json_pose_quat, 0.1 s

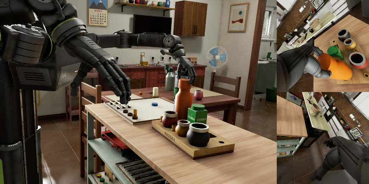R 354 -423 313, 2 1 -100, 98 -18 2, 81, tips 13 -17 100, 18 95 101, 3 95 102, -10 96 99, -24 93 82. L 572 273 240, 0 1 -100, -79 61 1, 52, tips 13 -9 104, 20 -74 105, 5 -73 105, -8 -35 47, -18 -35 43. Base. Camera 479 -873 426, -11 97 -21, 99 12 4
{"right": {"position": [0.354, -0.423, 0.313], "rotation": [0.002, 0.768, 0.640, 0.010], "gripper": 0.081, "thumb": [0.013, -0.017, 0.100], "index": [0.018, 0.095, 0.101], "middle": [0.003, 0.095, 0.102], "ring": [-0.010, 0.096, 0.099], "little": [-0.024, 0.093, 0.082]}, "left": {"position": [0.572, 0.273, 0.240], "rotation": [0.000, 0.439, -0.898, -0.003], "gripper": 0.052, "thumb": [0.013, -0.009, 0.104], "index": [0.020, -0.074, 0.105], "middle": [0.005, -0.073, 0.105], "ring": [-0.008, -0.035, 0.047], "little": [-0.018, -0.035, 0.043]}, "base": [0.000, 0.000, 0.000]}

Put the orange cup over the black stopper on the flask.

{"right": {"position": [0.355, -0.423, 0.313], "thumb": [0.013, -0.017, 0.099], "index": [0.018, 0.095, 0.100], "middle": [0.003, 0.096, 0.102], "ring": [-0.010, 0.095, 0.099]}, "left": {"position": [0.573, 0.273, 0.233], "rotation": [-0.011, 0.439, -0.898, 0.002], "gripper": 0.038, "thumb": [0.014, -0.026, 0.102], "index": [0.019, -0.066, 0.105], "middle": [0.005, -0.064, 0.104], "ring": [-0.009, -0.035, 0.047]}}
